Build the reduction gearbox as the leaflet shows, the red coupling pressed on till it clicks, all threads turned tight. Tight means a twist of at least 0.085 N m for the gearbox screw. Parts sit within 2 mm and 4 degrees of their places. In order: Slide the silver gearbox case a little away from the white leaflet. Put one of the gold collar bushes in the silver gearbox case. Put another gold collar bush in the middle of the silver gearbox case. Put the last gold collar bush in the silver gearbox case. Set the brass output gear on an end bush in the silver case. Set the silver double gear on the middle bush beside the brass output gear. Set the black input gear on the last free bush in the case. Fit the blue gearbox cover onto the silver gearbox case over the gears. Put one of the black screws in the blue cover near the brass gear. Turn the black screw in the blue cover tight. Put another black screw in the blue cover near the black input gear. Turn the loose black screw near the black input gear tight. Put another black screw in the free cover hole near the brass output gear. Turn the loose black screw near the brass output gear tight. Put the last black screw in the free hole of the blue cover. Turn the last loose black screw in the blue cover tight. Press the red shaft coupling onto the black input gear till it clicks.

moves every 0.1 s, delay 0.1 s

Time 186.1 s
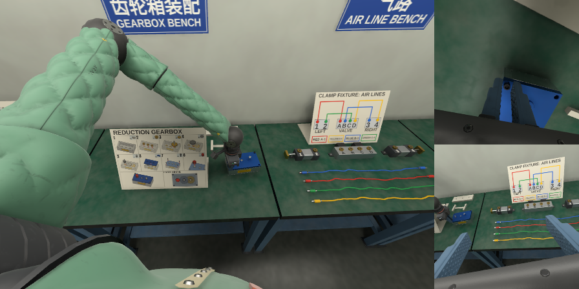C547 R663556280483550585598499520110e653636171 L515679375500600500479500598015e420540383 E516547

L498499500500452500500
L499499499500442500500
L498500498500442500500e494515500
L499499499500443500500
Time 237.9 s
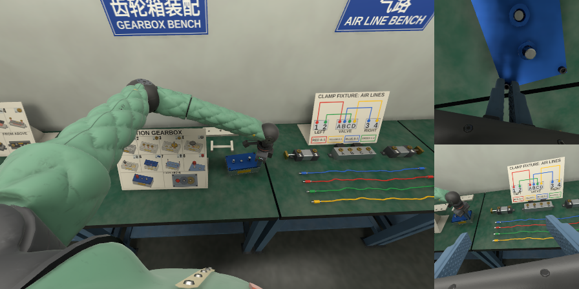C547 R663558280483550585598499520110e652637171 L552680381500600500536500593008e432581381 E516547

L499499499500530500500
L499499499500549500500e511489503
L499499499500558500500
L499499499500559500500
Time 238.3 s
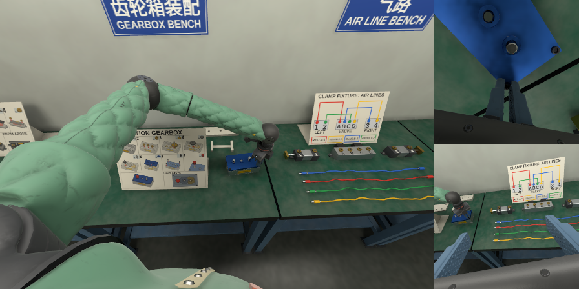C547 R663558280483550585598499520110e652637171 L552679381500600500582500557008e434577382 E516547

L499499499500558500500e510490502
L499499499500557500500
L499499499500556500500
L499499499500557500500e511490502
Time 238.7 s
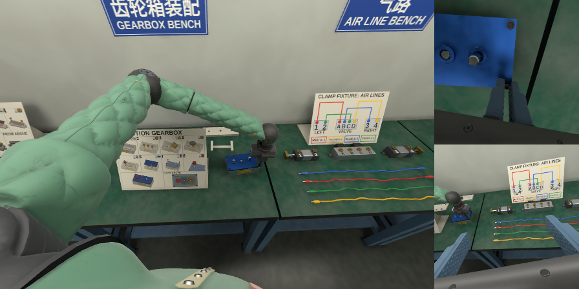C547 R663558280483550585598499520110e652637171 L552680381500600500599500489008e436574383 E516547

L499499499500557500500
L499499499500555500500
L498499499500557500500
L498499499500556500500e509492501
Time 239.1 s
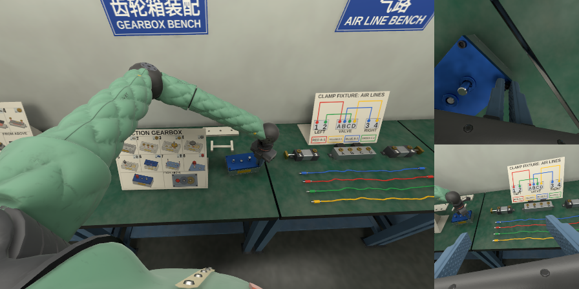C547 R663558280483550585598499520110e652637171 L552679381500600500552500415008e438568384 E516547

L498499499500557500500
L498500500500555500500
L498500500500555500500e509496500
L498500500500557500500
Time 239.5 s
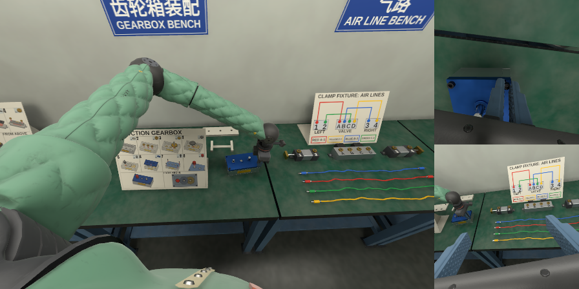C547 R663558280483550585598499520110e652637171 L552680381500600500474500403008e440565384 E516547

L498500500500557500500
L498500500500557500500e510494501
L498500500500556500500
L498500500501556500500
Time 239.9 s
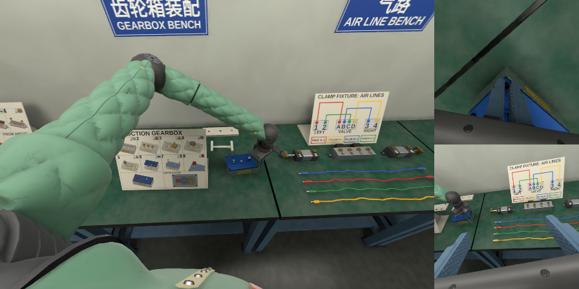C547 R663557280483550585598499520110e653637171 L552679381500600500412500453008e442560385 E516547

L498500500501556500500
L498500500501557500500e510495500
L499500500500556500500
L499500500500555500500
